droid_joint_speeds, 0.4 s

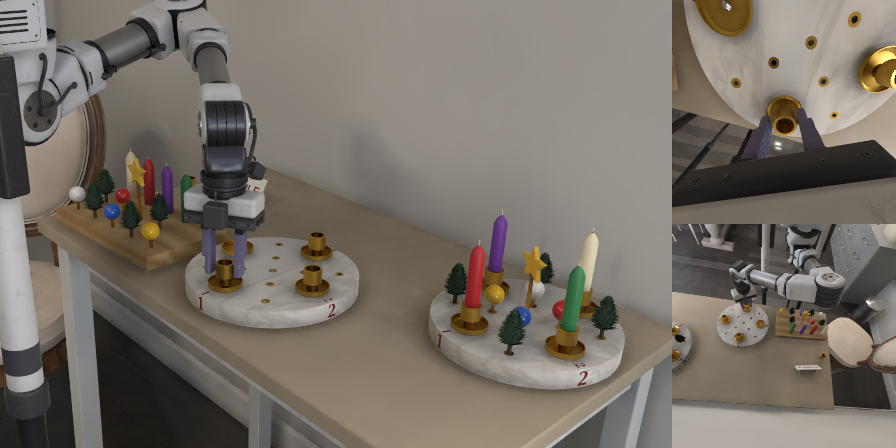R joints -8 106 97 140 84 73 -152, 393 -275 64, -1 -1 -100, 38 -93 0, 36. Torso joints 610. Base. Camera -397 -1040 575, 76 54 -37, 59 -80 5

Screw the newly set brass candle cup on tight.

[0.00, 0.00, 0.00, 0.00, 0.00, 0.00, 0.08, 1.00, 0.000, 0.000, 0.000, 0.000]
